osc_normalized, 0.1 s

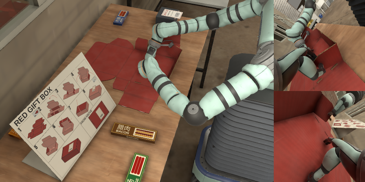R 585 -7 -3, 21 -1 -98, 14 99 2, 81, tips 13 -32 88, 17 110 90, 4 111 90. L 516 132 54, 13 -8 -99, -2 100 -8, 0, tips 17 -33 89, 16 -45 91, 5 -38 53. Base. Camera 249 1127 1033, 23 -66 -72, -94 -33 0

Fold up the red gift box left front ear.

[0.000, 0.000, 0.000, 0.000, 0.000, 0.000, -1.00, 0.000, 0.000, 0.000, 0.000, 0.000, 0.000, 0.000, 0.000, 0.000, 0.022, 0.002, -0.024, 0.000, 0.000, 0.000, 1.00, 0.000, 0.000, 0.000, 0.000, 0.000, 0.000, 0.000, 0.000, 0.000, 0.000, 0.000, 0.000]
